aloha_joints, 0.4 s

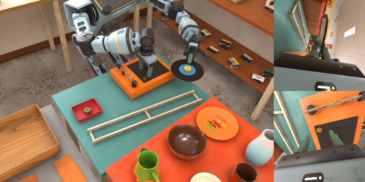R joints 129 39 -80 76 -89 104 141, 611 -281 126, 0 0 -100, -97 24 0, 64. L joints 115 9 -92 47 11 29 -16, 754 -77 132, 41 -91 0, 1 1 100, 13. Torso joints 310. Camera 1231 -1097 1030, -44 54 -72, 75 66 3
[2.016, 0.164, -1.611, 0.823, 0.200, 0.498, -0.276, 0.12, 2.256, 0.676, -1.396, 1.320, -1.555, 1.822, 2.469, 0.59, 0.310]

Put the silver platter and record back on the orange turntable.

[2.022, 0.252, -1.616, 1.056, 0.186, 0.523, -0.284, 0.00, 2.512, 0.815, -1.569, 1.410, -1.370, 1.865, 2.442, 0.82, 0.306]
